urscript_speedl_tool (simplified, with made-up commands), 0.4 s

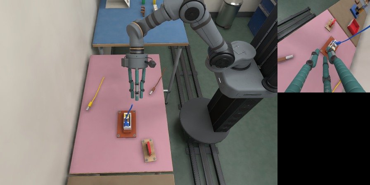R -5 715 460, 0 76 -65, 1 -65 -76, 32. Base. Camera 811, 0 83 56, 100 0 0

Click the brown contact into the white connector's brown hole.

speedl(in_tool([0.075, -0.102, -0.076, -0.29, 0.02, 1.73]), a=5)
rq_move(191)
set_base([0.000, 0.000, 0.000])
